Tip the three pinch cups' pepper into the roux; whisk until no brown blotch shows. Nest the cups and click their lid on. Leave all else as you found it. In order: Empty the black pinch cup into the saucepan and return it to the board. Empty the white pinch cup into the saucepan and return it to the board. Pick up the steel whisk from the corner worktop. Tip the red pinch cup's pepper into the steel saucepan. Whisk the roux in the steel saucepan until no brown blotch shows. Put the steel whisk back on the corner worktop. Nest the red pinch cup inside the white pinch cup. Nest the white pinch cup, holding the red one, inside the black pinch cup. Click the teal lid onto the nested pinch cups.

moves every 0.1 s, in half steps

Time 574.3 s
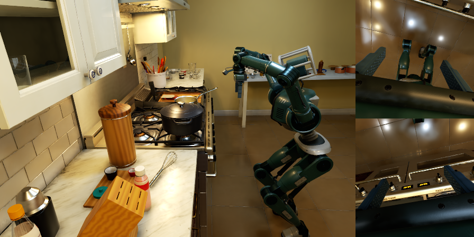C522 R607611680501600500490500401110e663581724 L588609599500600500509500600110e635572543

hold
R500498500 L500498500
R500490500e500490500 L500490500e500490500
R500478500e500478500 L500478500e500478500
R500468500e500466500 L500468500e500466500
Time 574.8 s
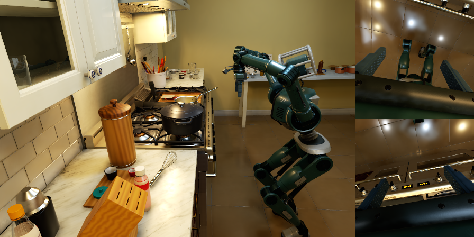C522 R607609680501600500490500401110e663578724 L588606599500600500509500600110e635569543

R500460500e500460500 L500460500e500460500
R500450500e500456498 L500450500e500456502
R500446500e500454498 L500448500e500456502
R500450500e500456498 L500450500e500456502
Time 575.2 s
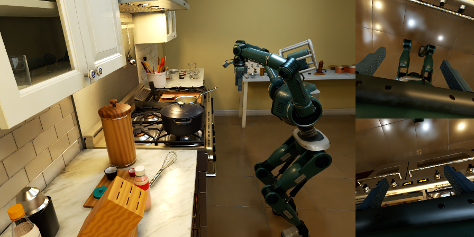C522 R607599680501600500490500401110e663570724 L588596599499600500509500600110e635561543

R500456500e500456500 L500454500e500456500
R500458500e500456500 L500458500e500456500
R500458500e500456500 L500458500e500456500
R500458500e500458500 L500458500e500458498
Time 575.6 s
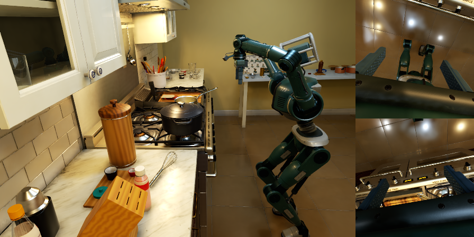C522 R607590680501600500490500401110e663560724 L588587599500600500509500600110e635552543

R500458500e500458500 L500458500e500458500
R500458500e500458500 L500460500e500458500
R500458500e500458500 L500458500e500458500
R500458500e500458500 L500458500e500458500
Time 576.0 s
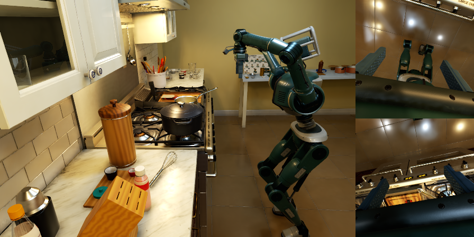C522 R607581680501600500490500401110e663551724 L588578599500600500509500600110e635543543

R500458500e500458500 L500458500e500458500
R500458500e500458500 L500456500e500458500
R500462500e500460502 L500460500e500458500
R500458500e500458500 L500460500e500458500
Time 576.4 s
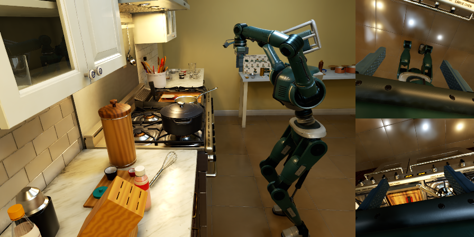C522 R607572680501600500490500401110e663543724 L588569598499600500509500600110e635534543

R500458500e500458500 L500460500e500458500
R500458500e500458500 L500458500e500458500
R500460500e500458502 L500458500e500458500
R500460500e500458500 L500458500e498458500
